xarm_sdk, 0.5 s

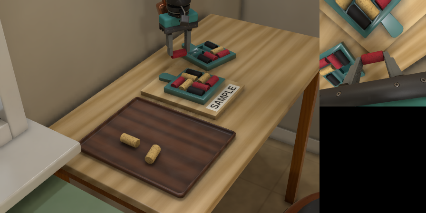R 653 -303 83, 0 1 -100, 77 64 1, 48. Camera 350 905 729, 24 -79 -57, -96 -27 -4
arm.set_servo_cartesian([652.6, -302.6, 83.0, 179.5, -0.2, 129.5])
arm.set_gripper_position(372)

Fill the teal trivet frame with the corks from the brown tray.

arm.set_servo_cartesian([629.6, -415.8, 67.7, 180.1, -0.2, 143.0])
arm.set_gripper_position(334)
